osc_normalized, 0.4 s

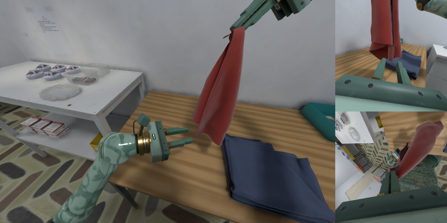R 500 -151 1249, -17 69 -71, -23 -73 -65, 2. L 430 -60 973, 27 -96 -10, -96 -25 -14, 29. Base. Head 0 40. Camera 204 0 1264, 77 0 -64, 0 -100 0

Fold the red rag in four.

[0.000, 0.000, 0.000, 0.000, 0.000, 0.000, 0.94, 0.031, -0.104, -0.006, 0.000, 0.000, 0.000, 0.47, 0.000, 0.000, 0.000, 0.000, 0.000]
